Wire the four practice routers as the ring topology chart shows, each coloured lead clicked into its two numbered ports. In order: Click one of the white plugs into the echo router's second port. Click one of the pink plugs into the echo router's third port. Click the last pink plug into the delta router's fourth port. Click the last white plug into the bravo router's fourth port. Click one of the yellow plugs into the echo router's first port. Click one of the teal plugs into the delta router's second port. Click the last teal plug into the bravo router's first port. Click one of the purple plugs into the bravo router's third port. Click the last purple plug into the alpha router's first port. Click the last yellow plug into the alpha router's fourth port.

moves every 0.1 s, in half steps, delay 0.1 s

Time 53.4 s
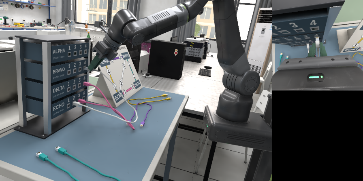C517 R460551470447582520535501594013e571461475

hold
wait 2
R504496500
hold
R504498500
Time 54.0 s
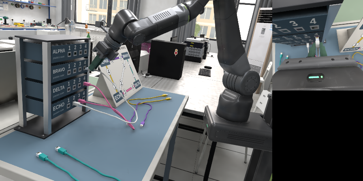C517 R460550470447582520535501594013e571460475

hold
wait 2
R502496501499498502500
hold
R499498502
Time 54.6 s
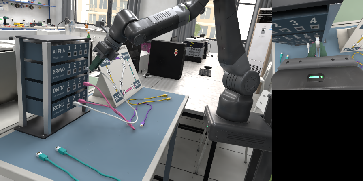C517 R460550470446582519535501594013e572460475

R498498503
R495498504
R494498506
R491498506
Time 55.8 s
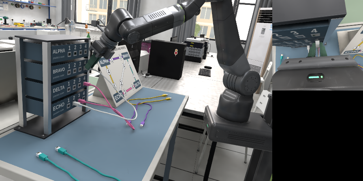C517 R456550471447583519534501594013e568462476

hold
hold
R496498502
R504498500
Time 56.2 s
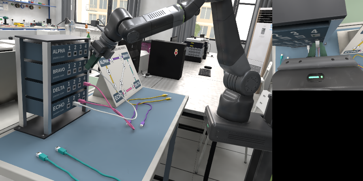C517 R456550471447583518534501594013e568462475

R505498499
hold
hold
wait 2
R505496499
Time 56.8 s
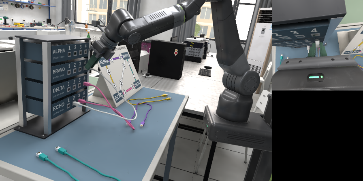C517 R456550471446582519534501594013e569462476

hold
hold
R503498502
hold
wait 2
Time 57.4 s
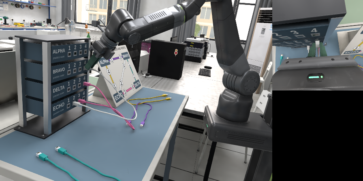C517 R456550471446582519534501594013e569462476

R502498501
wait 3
R503498502500500500514
R505498499500500500510
R507496497
hold
hold
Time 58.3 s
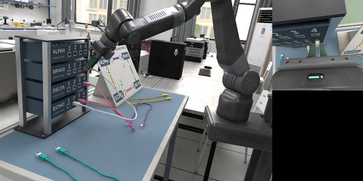C517 R456550471446582519535501594014e569462475

hold
hold
hold
hold
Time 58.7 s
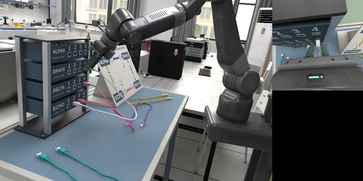C517 R457550471446582519534501594023e569462475

R503496502
R507490500
R518478497
R530464493
R546452490
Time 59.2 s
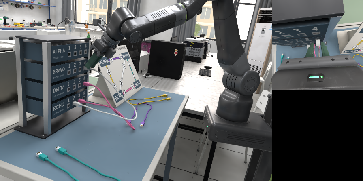C517 R458548470446582519534501594023e571460476

R559452496498504499504
R567472517497514498500
R569500544494524494500
R570526570494534491500
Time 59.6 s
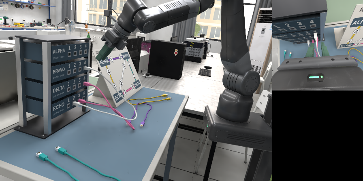C517 R470540470447583520539502592027e582454478

R570542585494540491500
R573548589494544491500
R572548590494546491500
R572548590495546492500
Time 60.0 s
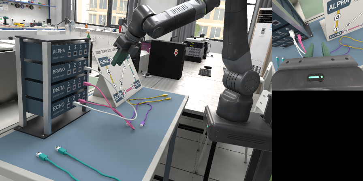C517 R485548487460587529563503577027e587451483

R574550590498548492500
R575548588500548493500
R573548589499548495500
R573548589500550496500
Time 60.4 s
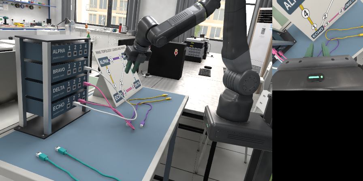C517 R500559506476589538586501551027e587451487

R574548587501552494500
R574546587503554495500
R574546587503554495500
R575548585506554494500
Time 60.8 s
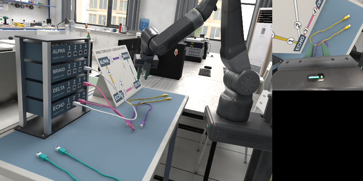C517 R516569525496590544599498514027e583452492

R575546585508556495500
R575546585508556495500
R575546585508556498500
R574546582511558497500
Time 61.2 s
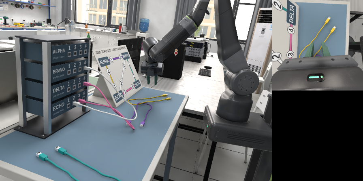C517 R532580544518588545596494472027e575456500

R572546581511558497500
R569546579511556497500
R564540572512552500500
R548528552510538499500
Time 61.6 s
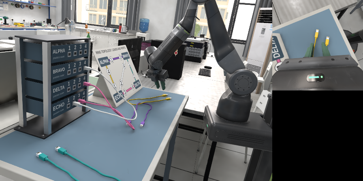C517 R548590561538584539575496434027e566463513

R530518532507524500500
R513508513
hold
R501498498500500500500
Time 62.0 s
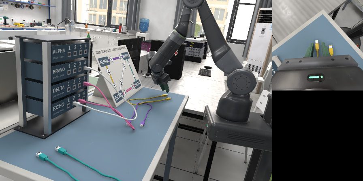C517 R555595570546582534560500420027e563467521

hold
hold
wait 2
R500498500
R498500499
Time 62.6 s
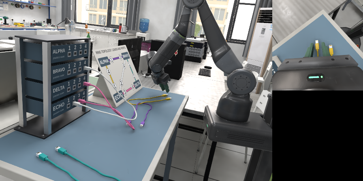C517 R555595569546582534560500420027e563467521

R498500499
hold
hold
R501506498
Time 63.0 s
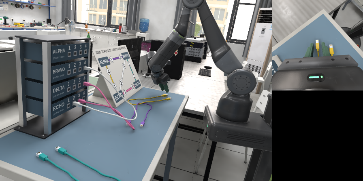C517 R554595570546582534560500420027e563467521

R500516500
R500526500
R500530500
R500524500
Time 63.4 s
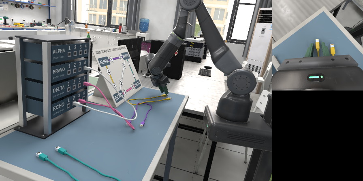C517 R554599570546582534560500420027e560469522

R502512501
R503504499
hold
hold
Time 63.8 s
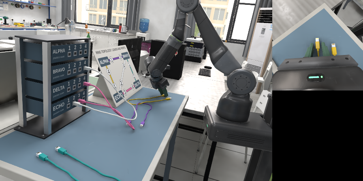C517 R554602570546582534560500420027e558472524

R501498498500500500473
hold
hold
hold
hold
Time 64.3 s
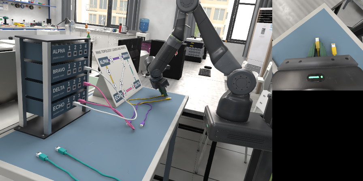C517 R554602570546582534560500420013e558472524

hold
R501488498
R501472498
R499450495500498500500
R496430488501496498500
R488416474501492498500
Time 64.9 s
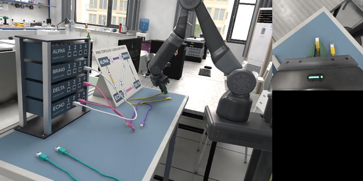C517 R553596569546582534560500420013e561468522

R481410463500488500500
R475408452500486500500
R472408446500484500500
R470408445500482500500
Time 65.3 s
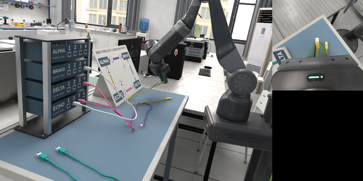C517 R549577562543582538567500426013e574458511

R472408446501482498500
R472408446501484498500
R471410443500484500500
R471414440500480500500
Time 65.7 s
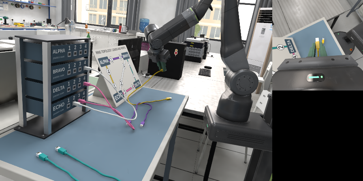C517 R542557550537581544576500435013e587451501

R469420435500478500500
R468430425500476500500
R466440416500474500500
R467444412498472499500
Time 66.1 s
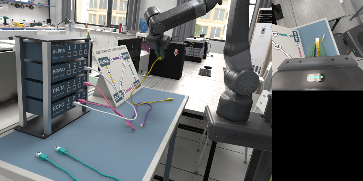C517 R535540536529581550586501449013e597447495

R465444411498470499500
R465446411500470500500
R464446408500470500500
R464446408498470499500
